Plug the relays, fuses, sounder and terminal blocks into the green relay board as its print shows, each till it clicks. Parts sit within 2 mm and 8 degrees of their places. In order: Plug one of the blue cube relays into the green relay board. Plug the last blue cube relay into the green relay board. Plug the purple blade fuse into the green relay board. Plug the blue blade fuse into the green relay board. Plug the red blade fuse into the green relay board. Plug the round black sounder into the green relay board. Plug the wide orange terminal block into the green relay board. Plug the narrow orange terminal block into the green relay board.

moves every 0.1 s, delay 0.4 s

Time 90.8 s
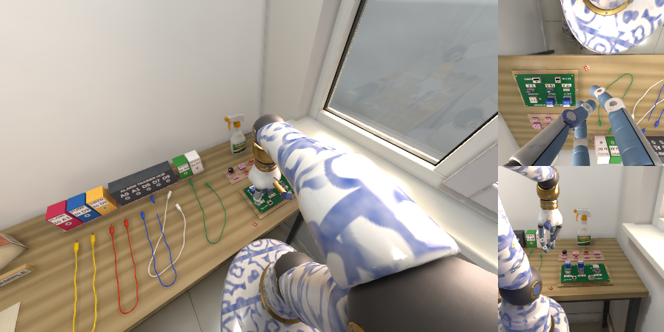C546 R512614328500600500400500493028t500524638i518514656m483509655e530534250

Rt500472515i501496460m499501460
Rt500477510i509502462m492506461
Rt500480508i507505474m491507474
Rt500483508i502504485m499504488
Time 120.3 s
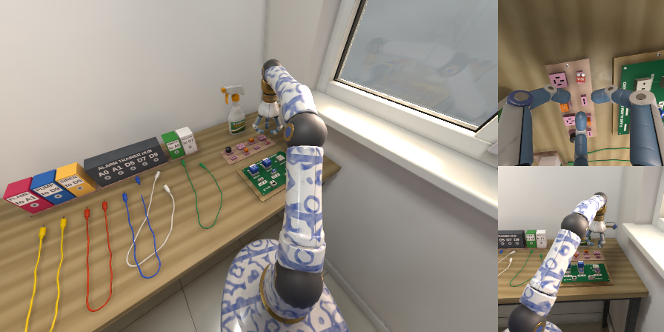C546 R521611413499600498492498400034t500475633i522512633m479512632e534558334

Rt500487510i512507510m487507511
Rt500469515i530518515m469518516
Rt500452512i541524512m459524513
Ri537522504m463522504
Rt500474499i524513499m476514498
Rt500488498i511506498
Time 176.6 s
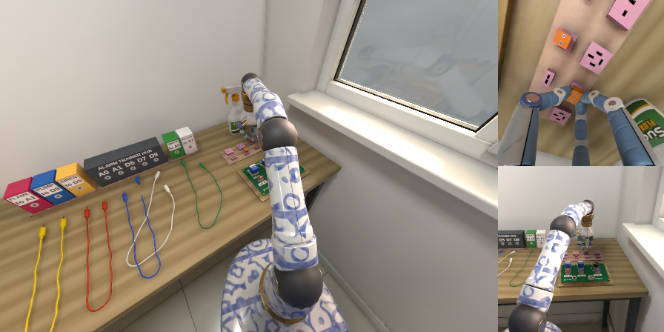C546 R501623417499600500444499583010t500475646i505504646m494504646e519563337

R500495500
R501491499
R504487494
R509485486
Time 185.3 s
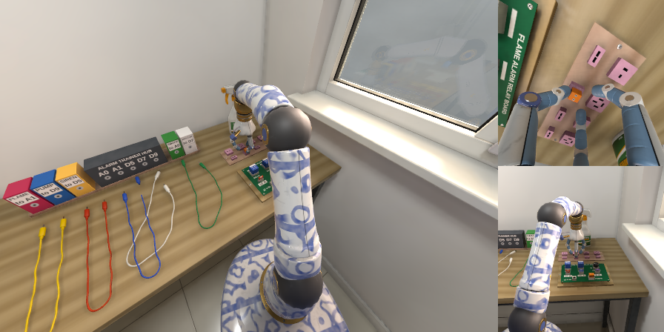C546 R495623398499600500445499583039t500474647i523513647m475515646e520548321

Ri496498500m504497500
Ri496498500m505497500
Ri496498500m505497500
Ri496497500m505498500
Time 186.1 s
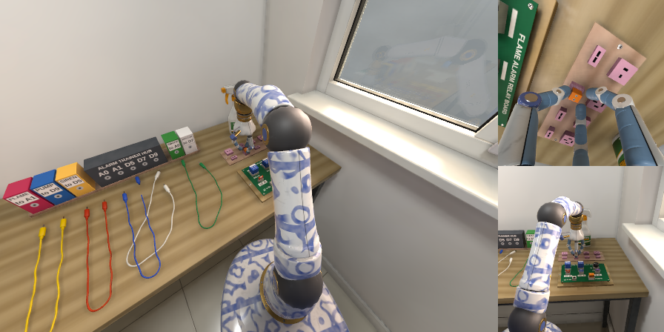C546 R495623398498600500445499583025t500474647i515509647m484509647e520548321

Ri495497500m505497500
Ri497498499m505497499
Rt500502500m502499499
Rt500508497i491495494m508495494
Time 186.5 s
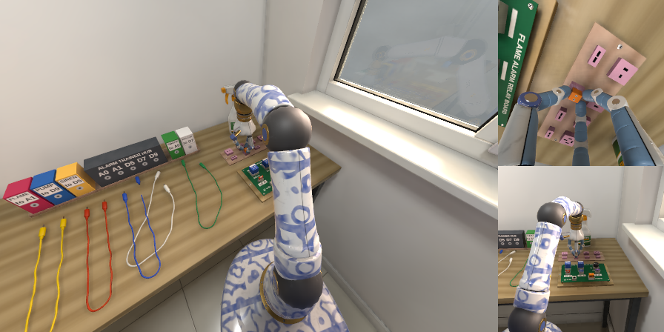C546 R495623398498600500445499583017t500474647i510505647m490506647e520548321

Rt500515494i484491489m515491489
Rt500518492i480488485m519489486
Ri481489486
hold
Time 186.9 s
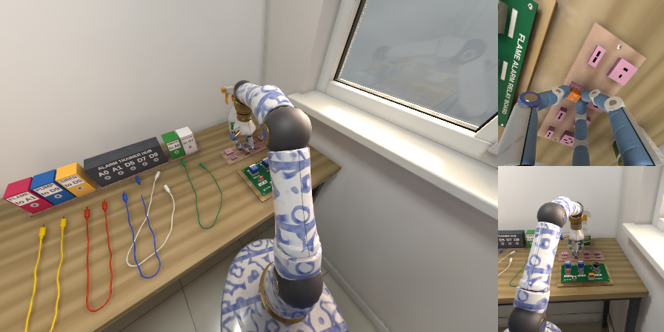C546 R495623398498600500445499583013t500473647i508504647m493504647e520548321

Ri482489487
Rt500515494i481489486
R500499500
R500495500
R500490500
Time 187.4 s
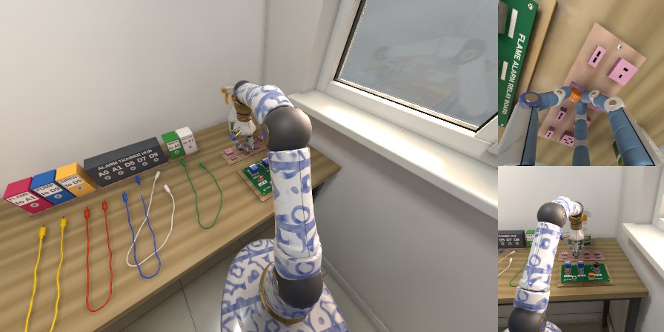C546 R495623398498600500445499583009t500476646i506503646m495503645e520548321

R501483498
R504478494
R509476484
R515477473
R521483463
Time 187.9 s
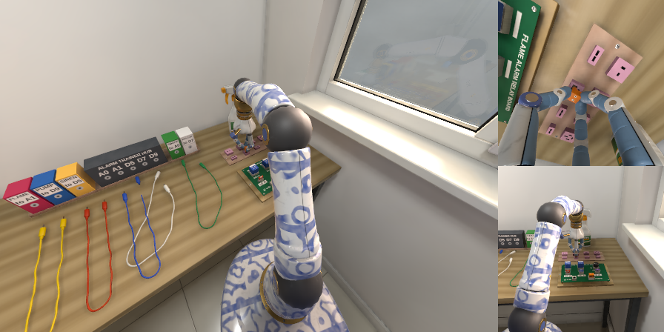C546 R495620398498600500445499583009t500476646i506504646m494503645e520547321

R524489456
R525494453
R526496452
R526497452499499500500
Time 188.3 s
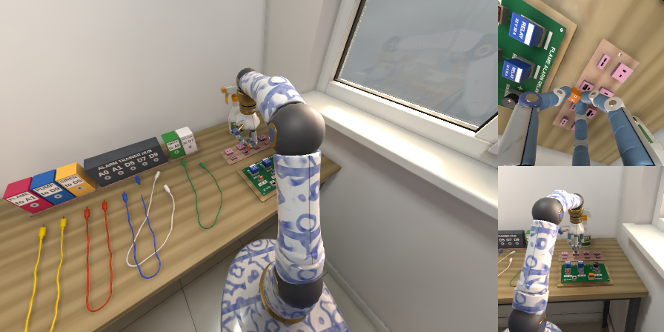C546 R500611390498600500445499583009t500476646i506504646m494503645e522542314

R526497452
R524502455
R522508460
R515515471
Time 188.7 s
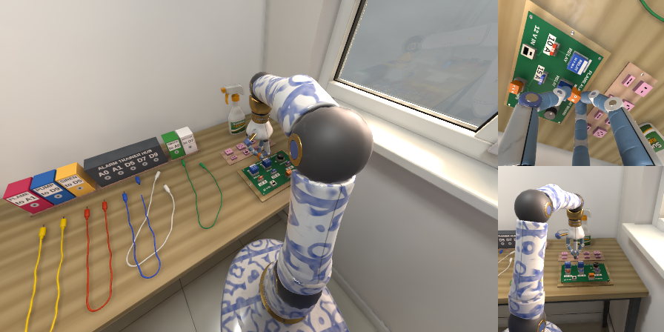C546 R509609374498600501445498583009t500476646i506504646m494503645e527534294

R510518482
R505516493
R502510497
R500505499
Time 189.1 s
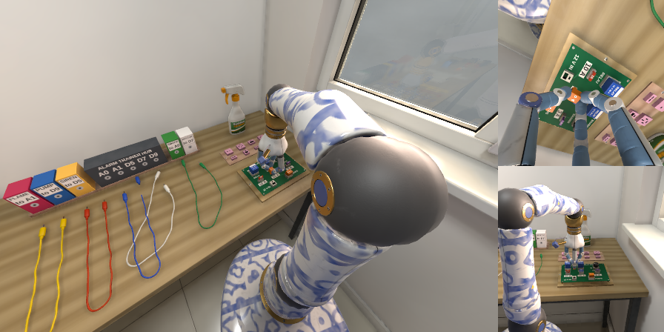C546 R520610354498600501444498583009t500476646i506504646m494503645e529531275

R499502500
hold
hold
hold
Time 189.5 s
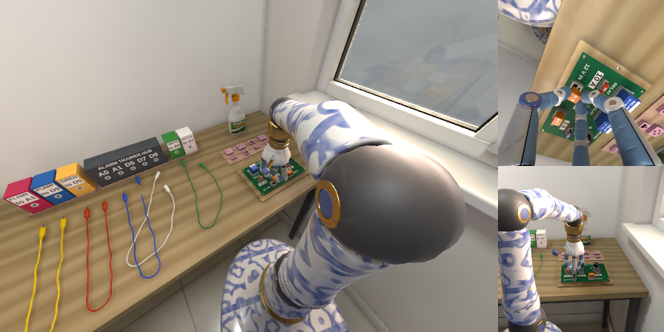C546 R522616351498600500444499583009t500476646i506504646m494503645e529531272

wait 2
R500502500500499498500
R499503500500498495500
R499503500500498496500
R499503500
R500504500
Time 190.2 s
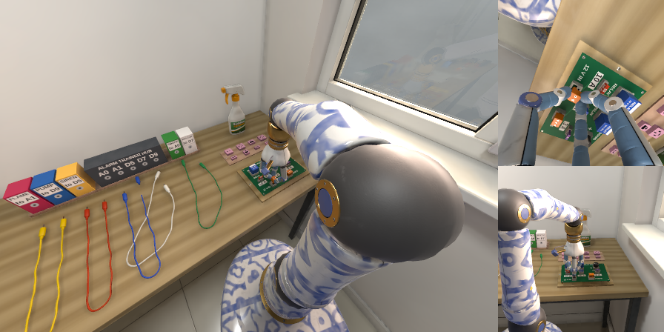C546 R522616351498600500444499583009t500476646i506504646m494503645e529531272

R500504499
hold
R500502500
hold
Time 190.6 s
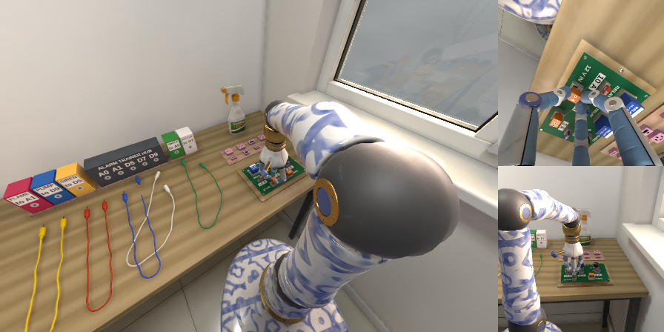C546 R522618351503600500442502582009t500476646i506503646m494503645e529531273

hold
hold
R500504500t500522489i474485478m525485479
R500507500t500524488i472484475m527484476
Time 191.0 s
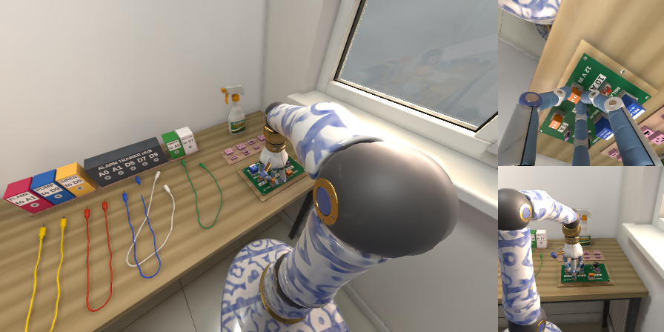C546 R522618350503600500442502582009t500476646i506504646m495503645e529531273

R500508500
R500509500i472483475m527484476
R500510500
R500512500
hold
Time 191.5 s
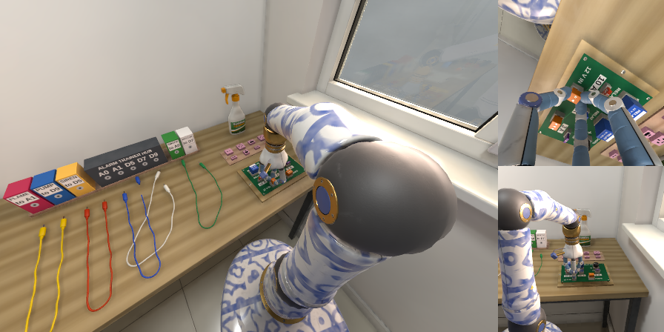C546 R522619351503600500442502582008t500476645i505503645m495503645e529531274

hold
hold
R500508500t500512495i485491490m515491490
R500505500t500501500i499500500m501500500
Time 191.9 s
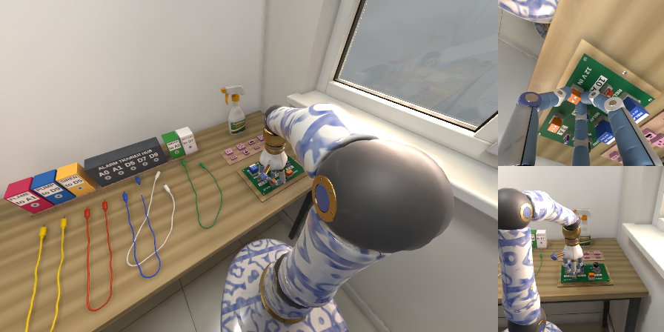C546 R522620351503600501442501582008t500476645i505503645m495503645e529531274

R500502500t500499500i501500500m499500500
R500500500t500499500i501501500m499501500
R501499499t500498499i501500499m499500499
R501498498t500498500i502501500m498501500
R501492499t500490500i512506500m488506500
R501486499t500489501i521511500m479511500
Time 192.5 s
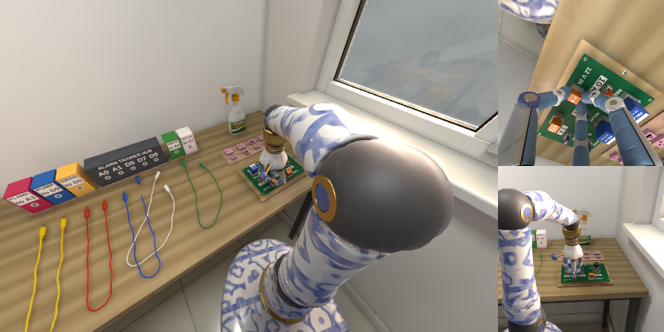C546 R522620351503600500442502582010t500475645i506504646m494504645e529531274

R500482500t500492501i520510500m478511500
R500482500t500498501i512506501m488506501
R500488500t500502501i504502501m496502501
Rt500504501i500500501m501499501
